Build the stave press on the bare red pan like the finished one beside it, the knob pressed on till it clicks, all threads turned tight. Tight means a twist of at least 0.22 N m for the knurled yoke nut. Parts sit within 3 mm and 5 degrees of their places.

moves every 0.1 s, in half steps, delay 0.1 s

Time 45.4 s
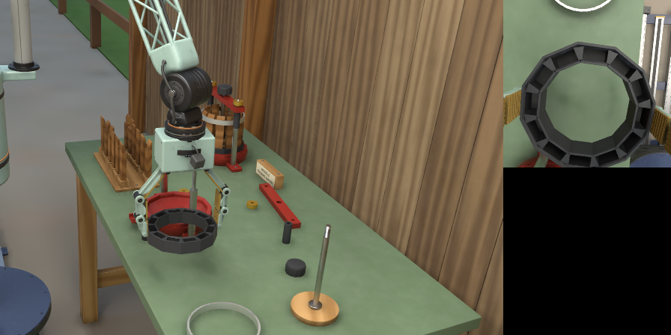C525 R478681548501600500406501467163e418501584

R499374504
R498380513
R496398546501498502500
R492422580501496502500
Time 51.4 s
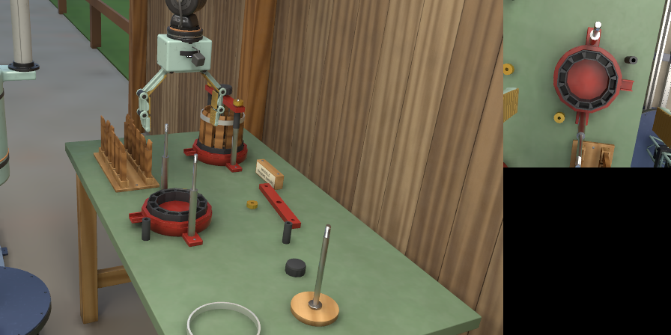C525 R470646614500600500410500457176e404465630

hold
B494500505
B484500513
B472500523
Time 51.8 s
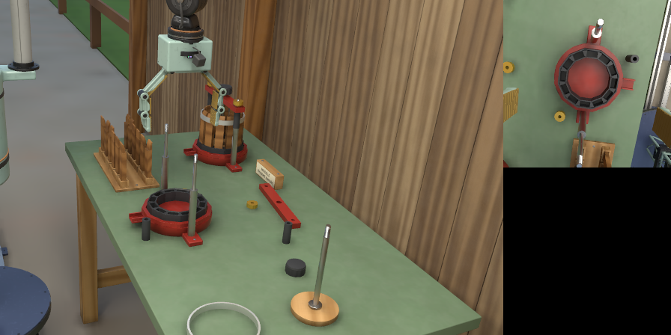C525 R470647617500600501410500456176e403466631

B461501531
B451502538
B444503544
B440506549
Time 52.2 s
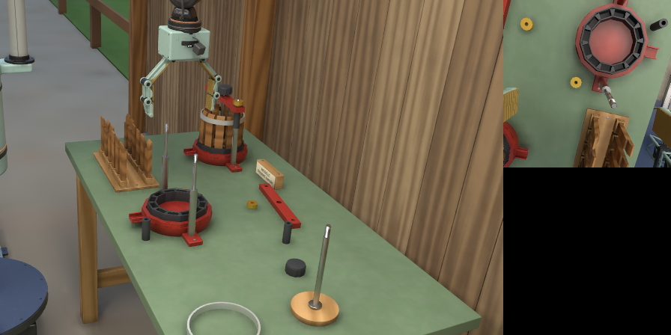C525 R466647651500600501415500448176e399466654

B438509551
B438510550
B440512548
B446514545
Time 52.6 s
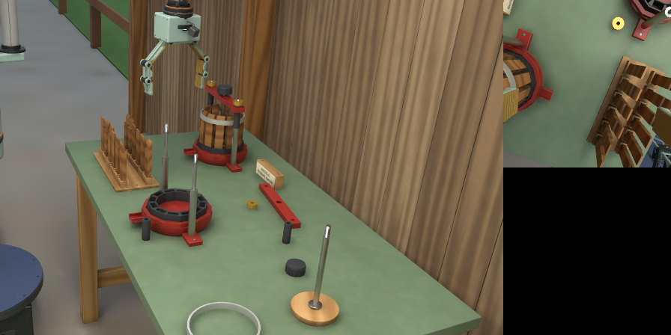C525 R456646702500600500424500435176e389466695

B453514540
B461513534
B471511526
B481507516
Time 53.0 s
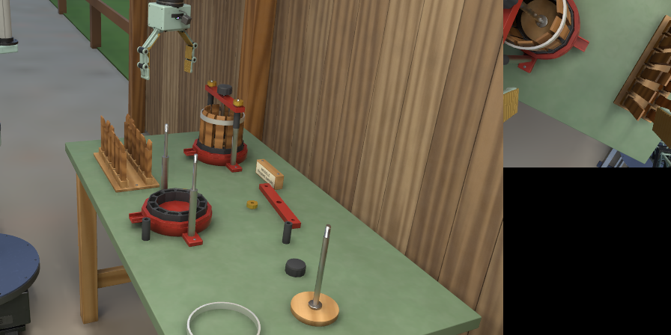C525 R446646741500600499432499427176e380466729

B492503507
hold
hold
hold
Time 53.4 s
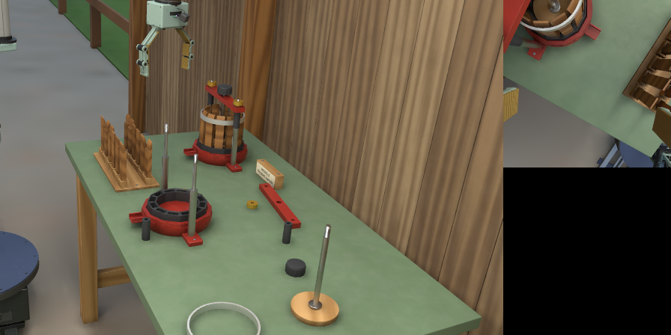C525 R444647747500600500433500426176e377466736

hold
hold
hold
R481504482500508500460
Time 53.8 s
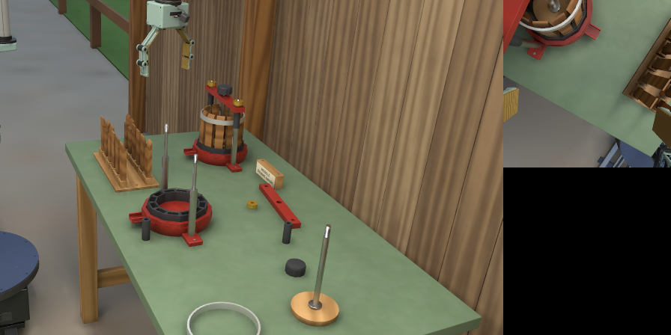C525 R444646747500600500433500426176e377466736

R459510463500516500460
R435512441500526500460
R418516427500532500500
R410524419498534502460
